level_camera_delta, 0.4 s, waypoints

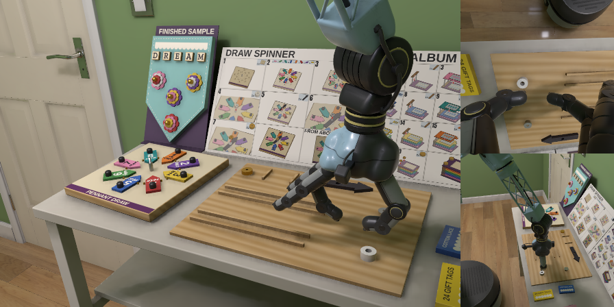R 172 426 643, -7 100 5, -83 -8 55, 34, tips 0 -30 158, 30 122 159, 0 27 161, -30 125 157. Camera 495, -3 40 92, 100 8 0

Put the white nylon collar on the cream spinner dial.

R519529481500500499500t500500500i500503497m500500500r500500500
